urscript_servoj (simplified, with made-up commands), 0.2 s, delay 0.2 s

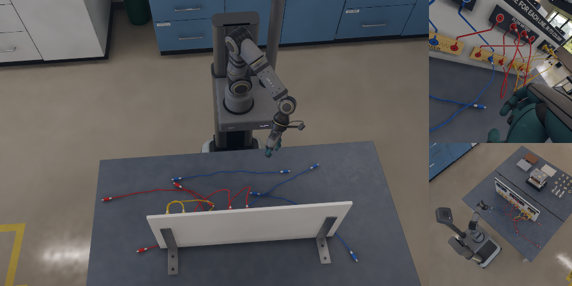R joints -93 -6 -58 126 -52 56 114, 411 114 171, 10 9 -99, 68 -73 0, 13, tips 14 21 91, 14 58 92, 5 36 62. Torso joints 573. Base. Camera 1244 -130 1574, -54 0 -84, 6 100 -3
servoj([-1.6284, -0.1093, -1.0199, 2.2043, -0.9053, 0.9767, 1.9975])
rq_move(213)
set_thumb([0.014, 0.021, 0.091])
set_index([0.014, 0.058, 0.092])
set_middle([0.005, 0.036, 0.062])
set_torso([0.573])
set_base([0.000, 0.000, 0.0000])

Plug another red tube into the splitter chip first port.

servoj([-1.6286, -0.1081, -1.0201, 2.2040, -0.9041, 0.9759, 1.9976])
set_base([-0.019, -0.090, 0.0016])
